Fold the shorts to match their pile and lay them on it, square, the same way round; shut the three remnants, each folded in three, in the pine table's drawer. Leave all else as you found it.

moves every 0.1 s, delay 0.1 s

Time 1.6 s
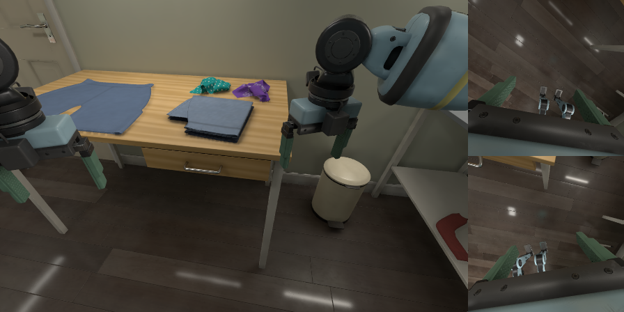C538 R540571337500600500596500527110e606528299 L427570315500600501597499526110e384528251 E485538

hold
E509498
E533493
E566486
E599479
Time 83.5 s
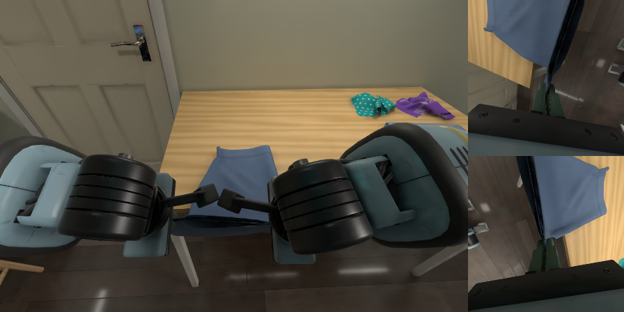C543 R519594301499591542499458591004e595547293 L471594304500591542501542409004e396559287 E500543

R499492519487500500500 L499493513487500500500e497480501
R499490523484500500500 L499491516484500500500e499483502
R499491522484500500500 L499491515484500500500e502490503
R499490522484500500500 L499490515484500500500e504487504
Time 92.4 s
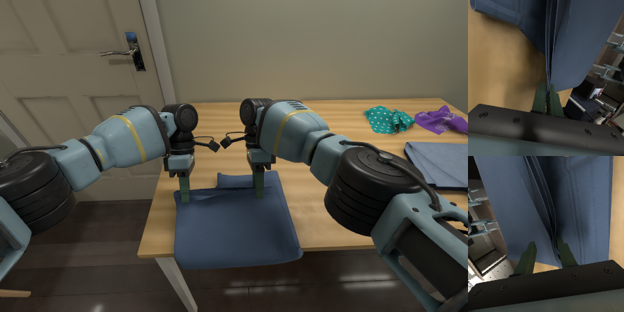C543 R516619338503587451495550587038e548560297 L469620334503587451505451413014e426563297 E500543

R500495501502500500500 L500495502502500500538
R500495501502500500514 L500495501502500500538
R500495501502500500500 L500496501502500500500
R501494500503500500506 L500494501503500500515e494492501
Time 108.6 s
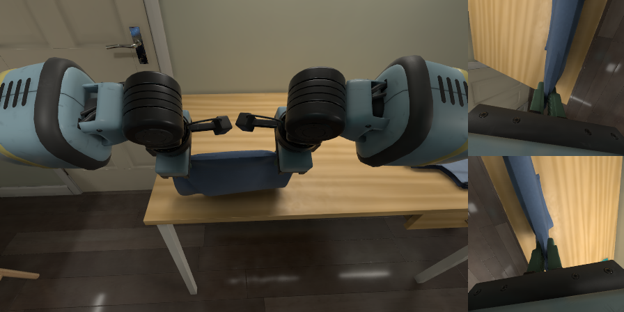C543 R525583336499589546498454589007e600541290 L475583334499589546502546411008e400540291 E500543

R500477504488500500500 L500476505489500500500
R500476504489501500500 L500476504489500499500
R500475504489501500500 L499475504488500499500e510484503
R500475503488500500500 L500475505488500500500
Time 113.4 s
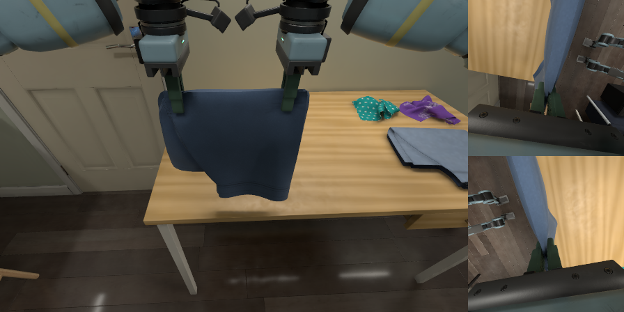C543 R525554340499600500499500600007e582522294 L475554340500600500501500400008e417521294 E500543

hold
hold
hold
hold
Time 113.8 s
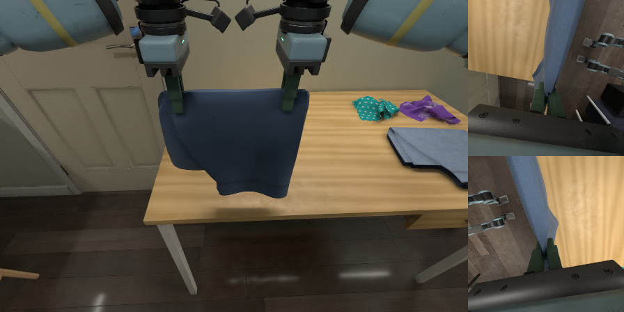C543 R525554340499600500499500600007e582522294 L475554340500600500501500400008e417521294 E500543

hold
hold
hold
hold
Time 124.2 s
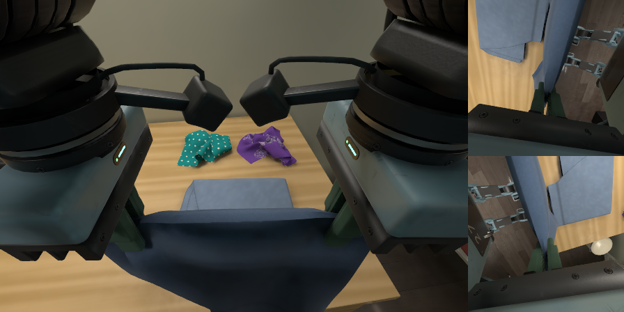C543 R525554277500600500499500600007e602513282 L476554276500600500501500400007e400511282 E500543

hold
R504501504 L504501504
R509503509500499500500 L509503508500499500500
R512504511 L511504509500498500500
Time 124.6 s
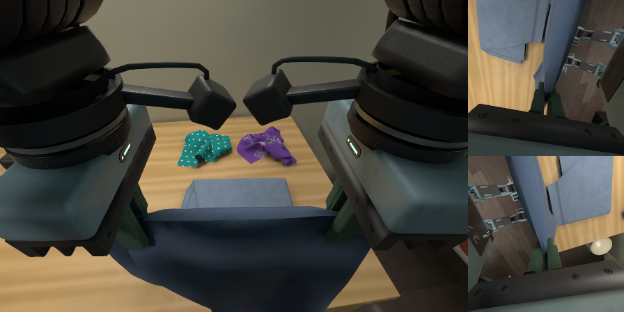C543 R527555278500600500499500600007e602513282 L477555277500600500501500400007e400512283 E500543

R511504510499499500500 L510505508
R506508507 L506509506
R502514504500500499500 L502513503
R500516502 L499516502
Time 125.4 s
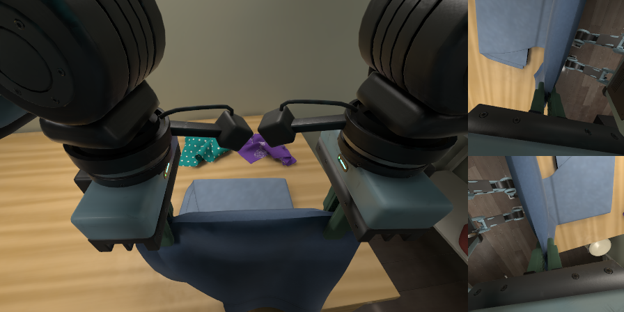C543 R530565284500600501497499600007e606520283 L480565282500600501502501400008e403517287 E500543

R500513514502500501500 L499513514502500500500
R500514512e502506501 L499514512502500500500e498506501
R500516509501500500500 L499516509e499505501
R500517508 L499517508501500500500
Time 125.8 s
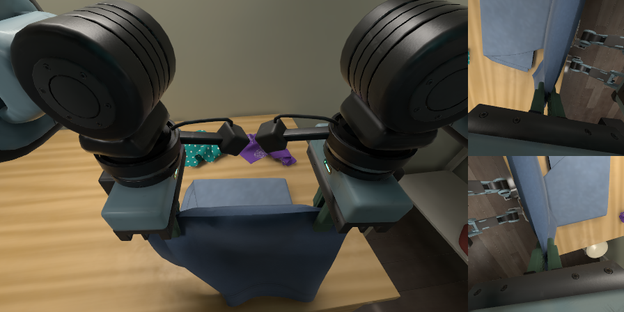C543 R530571289500600503497497600007e607524284 L480571288500600504503504400008e403520288 E500543

R500518508501500500500 L499518508501500500500
R500517509 L499518509501500500500
R500517509 L500517509
R500517509 L500516509
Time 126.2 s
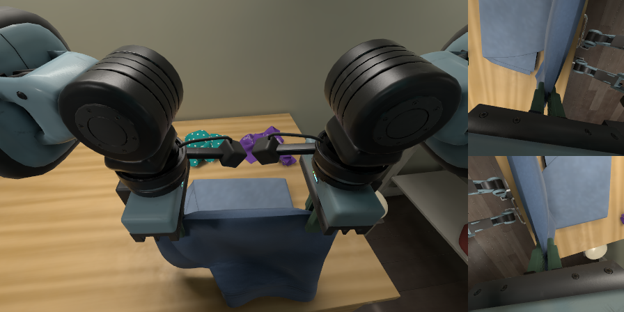C543 R530578293500600504497496600007e607528285 L480578291500600505503505400008e403524289 E500543

R500516510 L499515510
R500512512 L499512512
R500507514 L499508514
R500505515 L499505515
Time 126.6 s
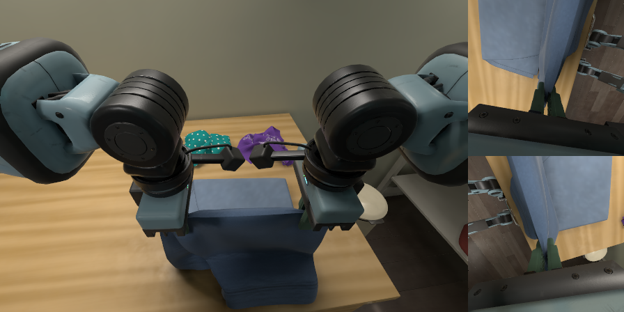C543 R529584297500600504497496600007e606532286 L480584296500600505503505400008e402528290 E500543

R500505515499501500500 L499505515499500500500
R500505515e496500502 L499505515
R500505514499500500500 L499505514499500500500
R500502509 L500503508
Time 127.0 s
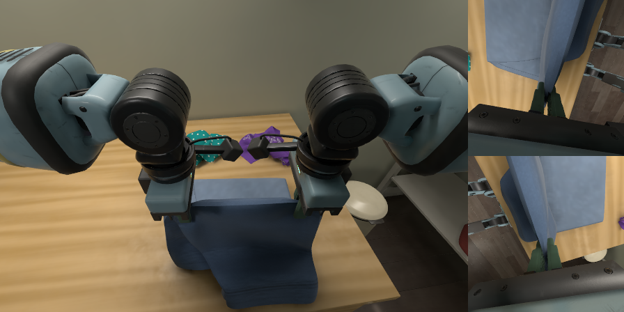C543 R529587304500600503498497600007e605534287 L479586303500600504503504400008e403531291 E500543

L500501503
hold
hold
hold
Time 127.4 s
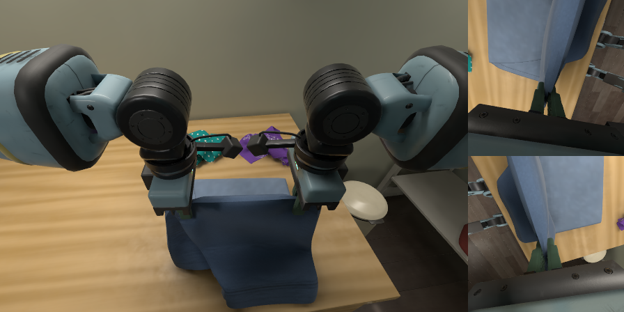C543 R529587305500600503497497600007e605534287 L480587304500600503503503400008e403531291 E500543

hold
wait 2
R500503507 L499503506499500500500
R500506514499500500500 L499506514e502501501
R500508517498500500500 L499508517498500500500
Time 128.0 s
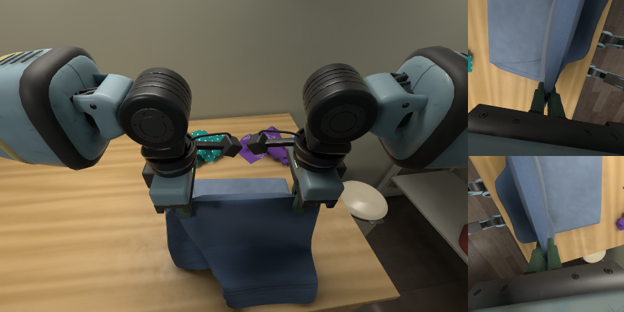C543 R529588308500600503497497600007e604535288 L479588307500600503503503400008e403532291 E500543

R500508517498500500500 L500507517
R500507517498500500500 L499508516499500500500
R500507516498500500500 L499507516498500500500
R500509515496500500500 L499509516496500500500
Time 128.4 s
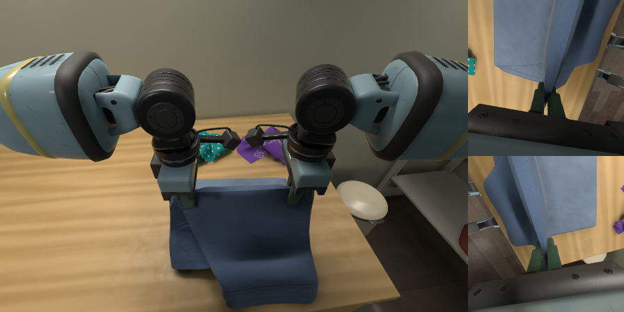C543 R529591315500600500497500600007e602537289 L479591313500600501503501400008e405533292 E500543

R500511514494500500500 L499510514494500500500
R500511513493500500500 L499511513493500499500
R500511513493500500500 L499511513493500499500
R500511513493500499500 L499511513493500500500
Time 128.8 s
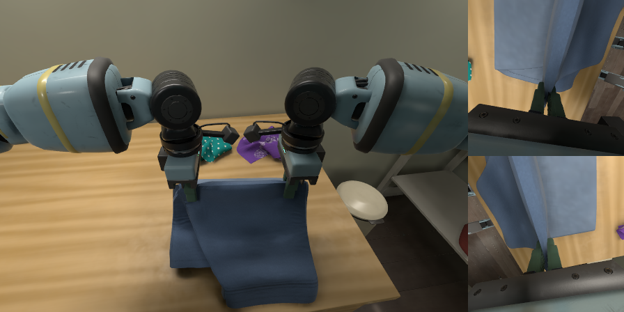C543 R529595320500600492497508600007e599540291 L479595319501600492503492400007e407537294 E500543

R500510513493500499500 L499510513493500500500
R500511513493500500500 L500510513493500500500
R501511513493500500500 L499510513493500500500
R500510512492500500500 L499510512493500500500
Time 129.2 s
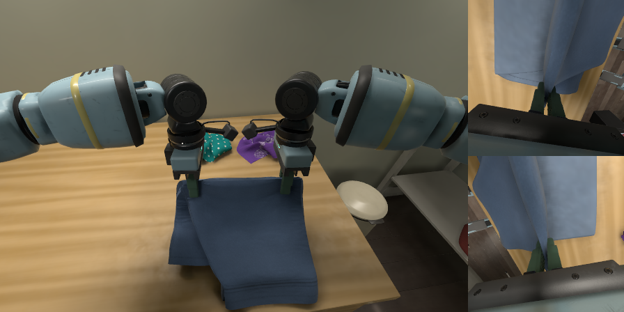C543 R529600327501598480497520598007e592544294 L479600325500598480503480402007e413542296 E500543

R500510511492500500500e483504506 L499510511493500499500
R500509511492500500500 L499509511492500499500
R500509511493500500500 L499509511492500500500
R501510511493501499500 L499509511493500500500
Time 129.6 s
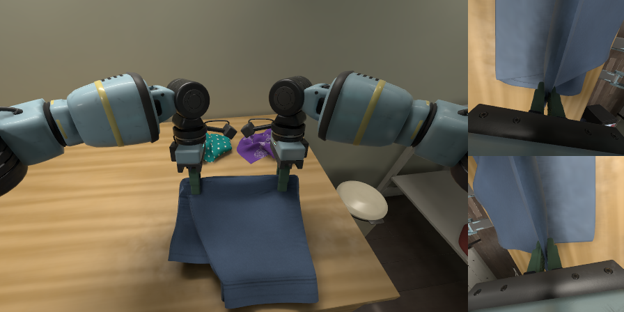C543 R528604331501595470497530595007e587546296 L479604330501595470502470405007e417546297 E500543

R501509511492501499500 L500509511493500500500
R500509511492500500500 L499508511493500500500
R500509511493500500500 L499509512493500500500
R500509510494500500500 L499508511493500500500
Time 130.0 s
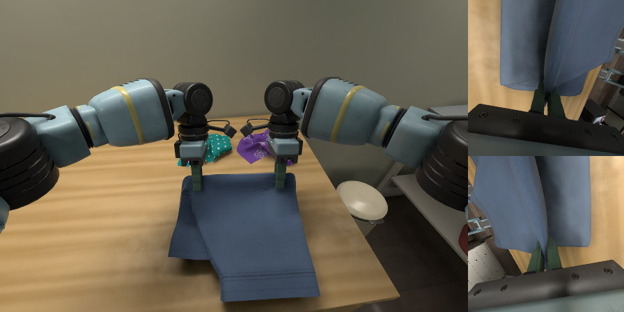C543 R528609336501591459498541591007e575551298 L479609335501591459502459409007e428551299 E500543

R500507509494500500500 L499507509494500500500
R500507508494500499500 L499507508495500500500
R500507508495500499500 L499507508495500500500
R500508509495500499500 L499506509495500500500
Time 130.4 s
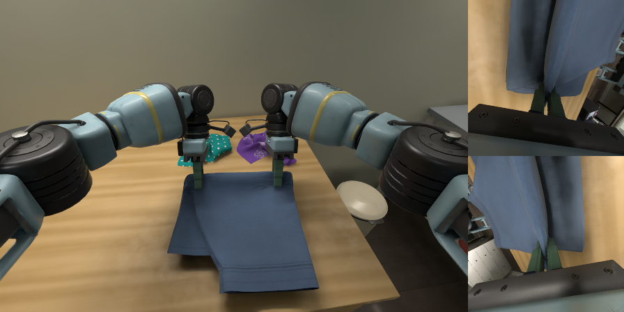C543 R528611340501588452498548587007e566553299 L479611338501588452502452412007e436553299 E500543

R501507507496500500500 L500505507496500500500
R501504503497500500500 L499504504497500500500
R501500501
hold
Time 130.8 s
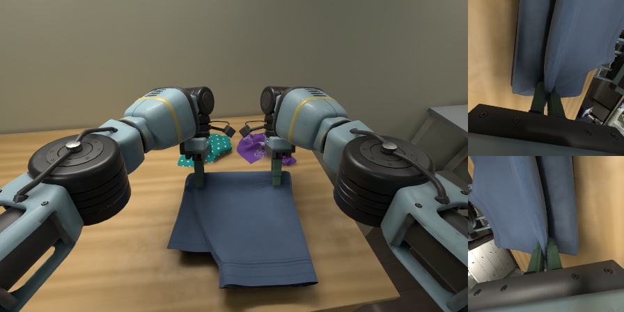C543 R528614342501585447498553585007e548556297 L479614341502585447502447415007e451556298 E500543

R501500500
hold
hold
hold
R501502503502500500500e509499502 L500502503502500500500
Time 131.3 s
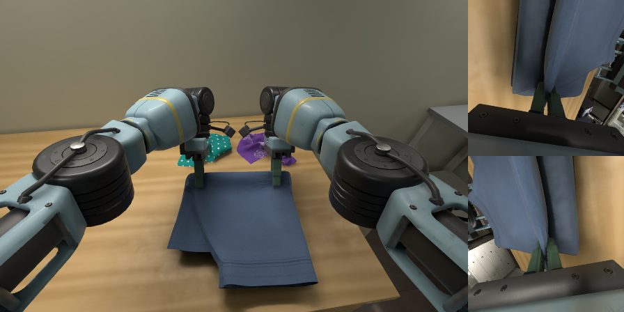C543 R528614342502585447498553585007e547557297 L478614341501585447502447415007e452556298 E500543

R501505506504500500500 L499504506505500501500
R501506507506500500500 L499506507506499501500
R500505506506500500500 L499505506505499500500
R501503504 L500503504503500499500
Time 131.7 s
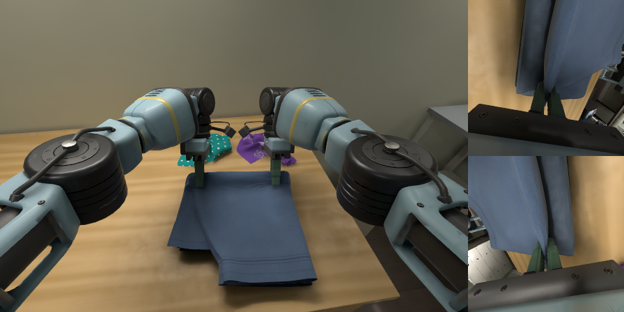C543 R528615344502587452497548587007e551556298 L478615342501588452503452412007e449556298 E500543

L500501502502500500500
hold
hold
R501499502501501500508 L499499502501500500510
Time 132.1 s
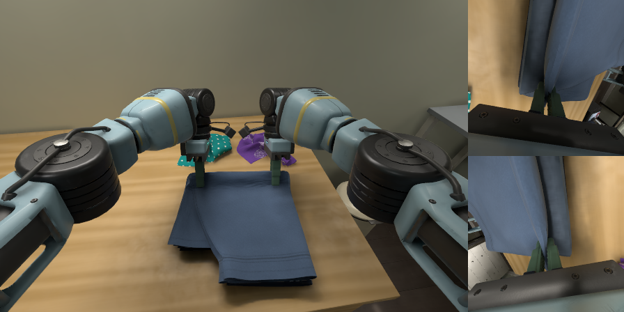C543 R528616344502589454497546589007e554556298 L479616343501589454502454411007e447556299 E500543

R500497502502501500524 L499498502502500500523
R500496502 L500496501
R500496500502500500514 L501495501501500500514
R499496500502500500500 L501496501502500500500
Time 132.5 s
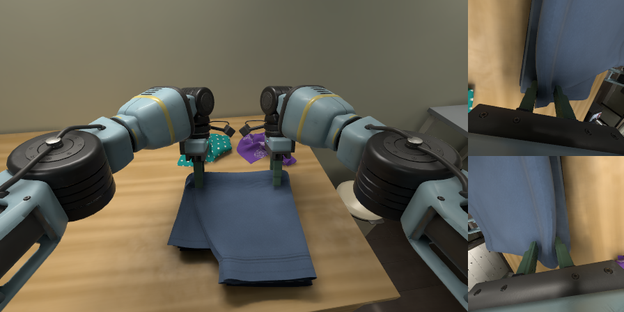C543 R528615345502590456498544590038e557555299 L478615343501590456503456410037e445555299 E500543

R500495501503500501512 L501496500503500500512
R499495501503500501500 L500496500503500500500
R500495500503500500513 L499496500503500500513e488492501
R500496500503500500500 L500496500503500500500
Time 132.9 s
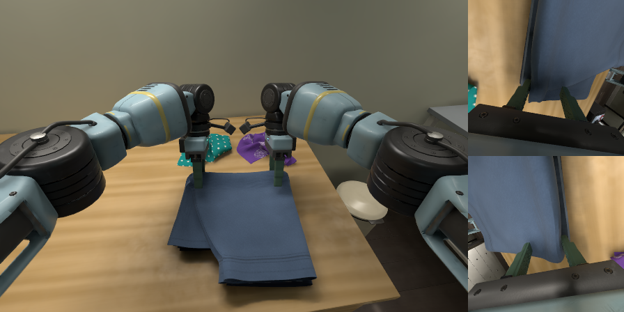C543 R528613345501591459498541591056e562553299 L478613344501591459503459409055e441553299 E500543

R501495500504500500500 L500494500503500500503
R500489499505500500500 L500489499506500500500
R500482497508500500505 L500483497508500500503
R500479496509500501500 L500479495509500500500
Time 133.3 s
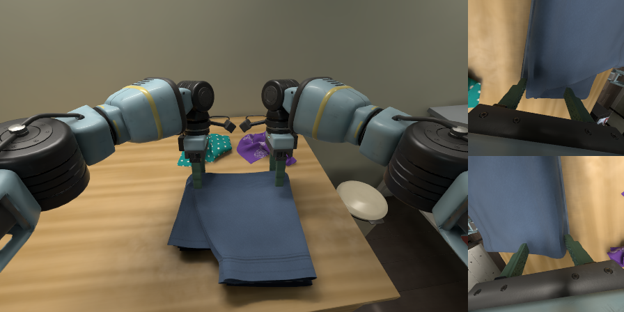C543 R528610345501593464498536593069e568551299 L478610343500594465503465407071e435550299 E500543

R500479495509500501503 L500479495509500500500
R500479496509500500500e523482495 L500479496509500500500
R500478495509500500500 L500478495509500500500
R501473488510500500500 L500473488510500500500e477477494
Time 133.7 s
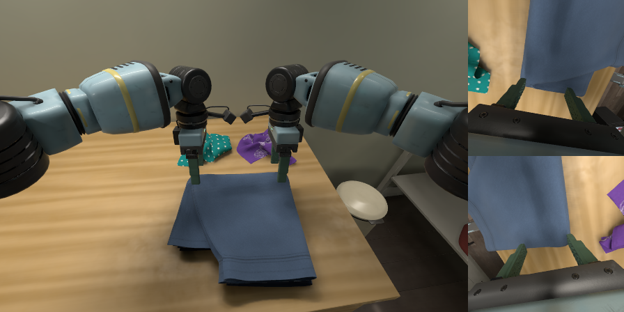C543 R528600343501598480497520598077e581542297 L478600341500598480502480402074e422541298 E500543

R501468481511500501500 L501468481511500500503
R501464477512500501500 L501465476511500501500
R500467477510500500500 L501468477510500501500
R500480486506500500500 L500480486507500500500
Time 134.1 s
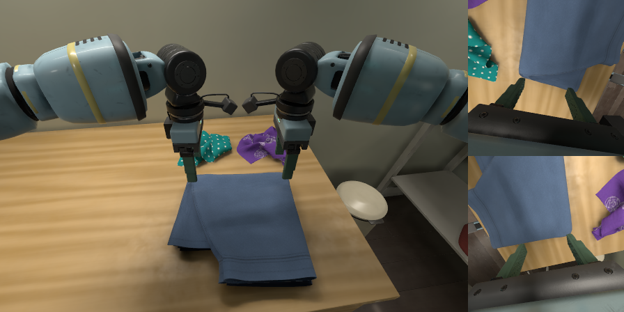C543 R529589336500600494497506600077e591536294 L479588335500600494503494400077e414533296 E500543

R500494495
hold
L501500501499500500500
hold
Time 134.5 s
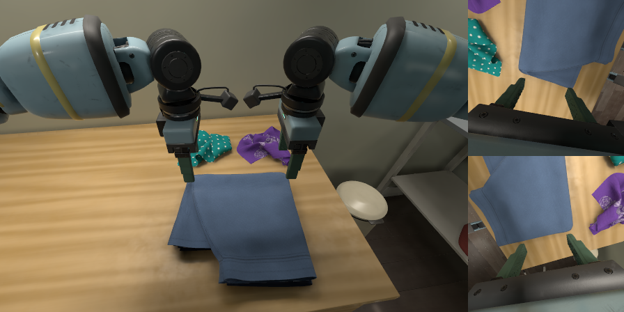C543 R529583332500600500498500600077e595533292 L479583331500600501503501400077e410530294 E500543

hold
hold
hold
B498501500
B491503502
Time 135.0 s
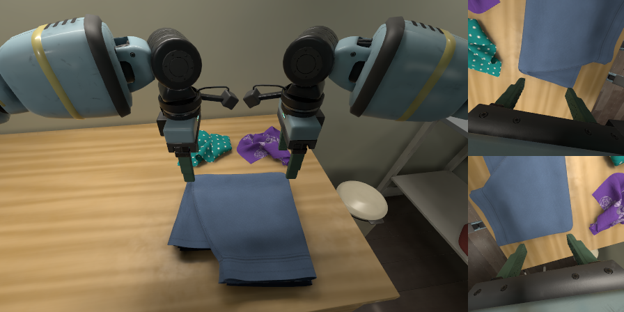C543 R529583332500600500497500600077e594533292 L479583331500600500503500400077e411530294 E500543

B482505504
B472508505
B463510506
B455513508
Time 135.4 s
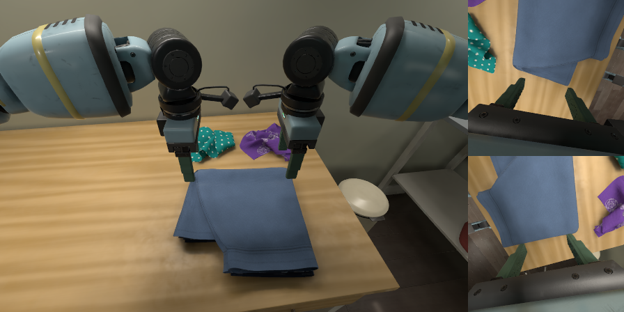C543 R529584332500600499497501600077e593533290 L479583331500600500503500400077e410530291 E500543

B448514510
B442516511
B438517512
B435518512
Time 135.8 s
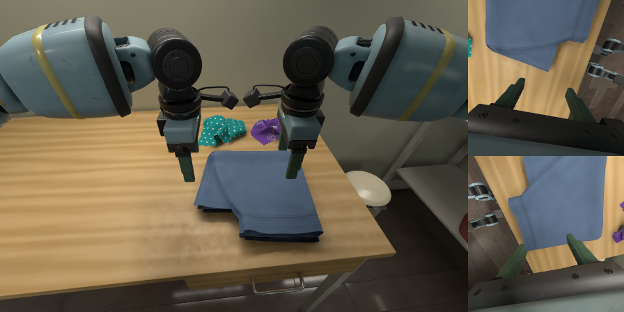C543 R529584332500600499497501600077e594533292 L479583331500600500503500400077e411530293 E500543

B434518512
B433519513
L500500500 B435518513
B437517512
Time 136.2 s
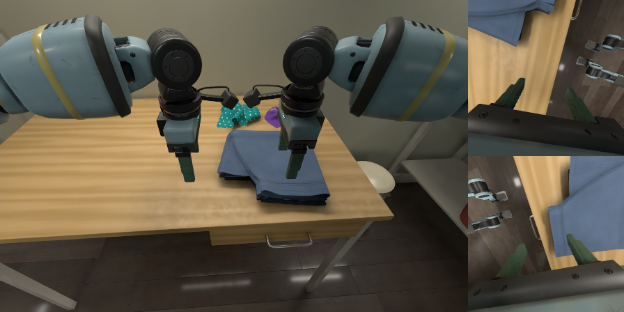C543 R529583332500600499497501600077e593533289 L479583331500600500503500400077e409530290 E500543

B441516511
B447515510
B454513508
B461511507
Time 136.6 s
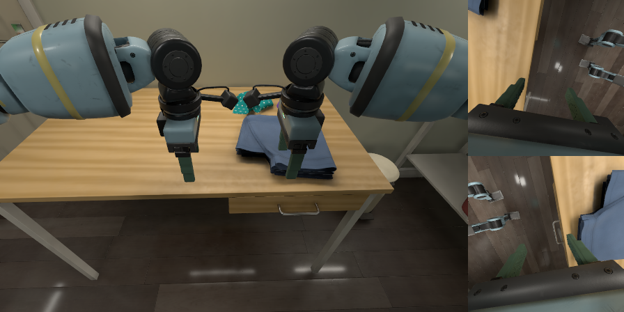C543 R529583333500600500497500600077e594533291 L479583331500600500503500400077e410530292 E500543

B469509506
B479506504
B489503502
R501501503500500500500
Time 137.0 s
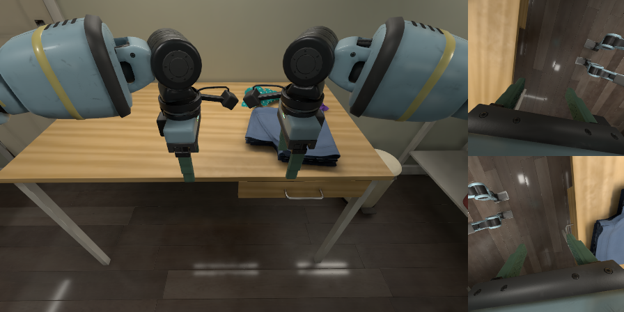C543 R529583333500600500497500600077e595533293 L479583331500600500503500400077e411530294 E500543

hold
hold
hold
hold
